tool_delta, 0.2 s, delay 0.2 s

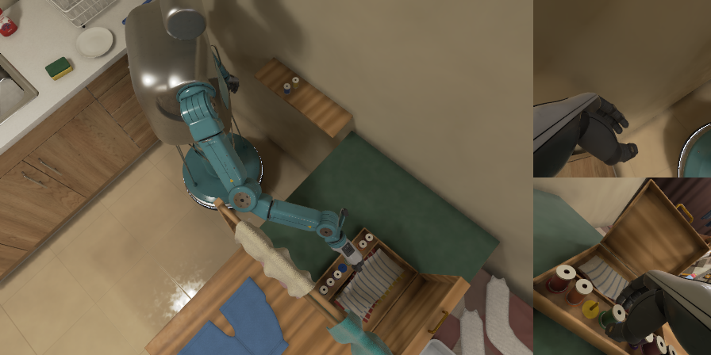R 223 1363 194, 7 99 -8, 66 -10 -75, 37, tips 15 21 124, 21 72 125, 4 73 126. L -285 1714 1133, -20 94 -27, -55 -34 -76, 30, tips 15 -24 124, 21 -69 125, 4 -69 125. Base. Camera 2226, -5 94 35, 100 6 0

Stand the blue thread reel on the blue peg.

R500504472500500500501t500499500i500501500m500500500 L500500500500500500501t500500500 B500500500
